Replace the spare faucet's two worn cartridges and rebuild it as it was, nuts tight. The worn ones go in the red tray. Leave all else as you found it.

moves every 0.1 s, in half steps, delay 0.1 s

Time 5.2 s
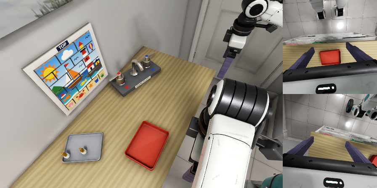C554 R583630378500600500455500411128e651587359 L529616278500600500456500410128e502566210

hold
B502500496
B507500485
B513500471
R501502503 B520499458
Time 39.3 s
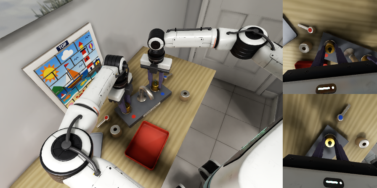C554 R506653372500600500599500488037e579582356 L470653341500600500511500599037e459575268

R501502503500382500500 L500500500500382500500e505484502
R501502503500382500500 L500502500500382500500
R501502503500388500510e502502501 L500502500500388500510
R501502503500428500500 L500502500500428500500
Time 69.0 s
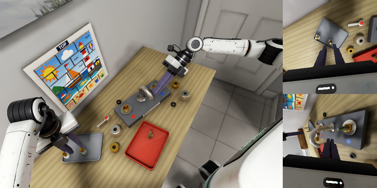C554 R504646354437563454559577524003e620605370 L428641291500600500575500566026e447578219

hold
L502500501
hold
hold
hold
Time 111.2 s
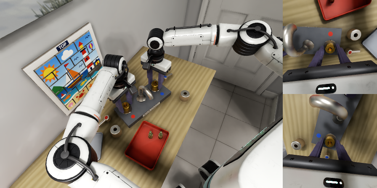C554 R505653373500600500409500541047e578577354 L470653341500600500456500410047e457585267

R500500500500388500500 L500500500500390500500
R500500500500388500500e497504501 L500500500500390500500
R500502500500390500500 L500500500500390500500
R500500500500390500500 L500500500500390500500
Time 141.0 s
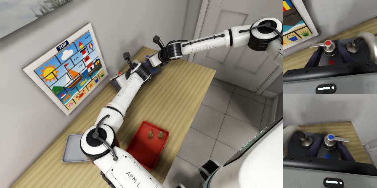C554 R495654417455571554576500565062e595581365 L459654387455571554577500564062e466597279

R501498498 L502498496
R508488493 L507488490
R517472481 L516472479
R531452466 L530452463
R541436453500502500497 L540436450500500500497
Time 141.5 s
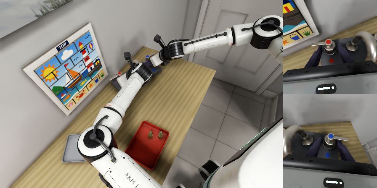C554 R498650414455571554576500565062e600576366 L462650383455571554577500564062e463594277

R549426445 L545426443
R552424442 L543422438
R557422447498500499497e561440492 L537420433498500499497
R556422453 L525422430
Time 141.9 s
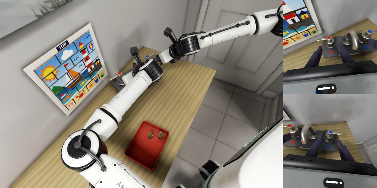C554 R509634402454570555577500564059e614564366 L471633370455570555577500564059e459586270

R556426459 L511426431
R549438469 L501440439
R535456481 L497458457e489472471
R519476491 L497478477
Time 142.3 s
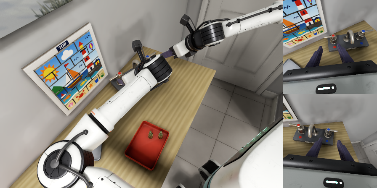C554 R520618394454570554577500564059e625556363 L473618356455571555577500564059e455580262

R508490497 L498492490
hold
hold
hold
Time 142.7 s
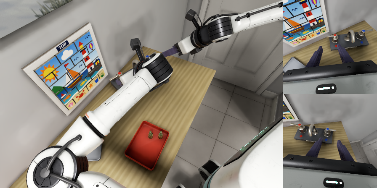C554 R522616393455571554577500564059e626556363 L473617354455571554577500564059e454579261

hold
hold
hold
hold
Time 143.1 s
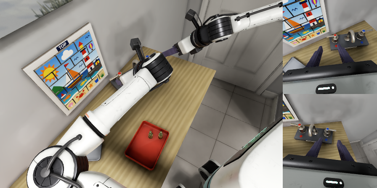C554 R522616393455571554577500564059e626556363 L473617354455571554577500564059e455579261

hold
hold
hold
hold
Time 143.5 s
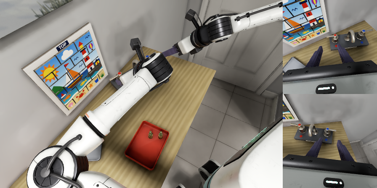C554 R522616393455571554577500564059e626556363 L473617354455571554577500564059e455579261

done
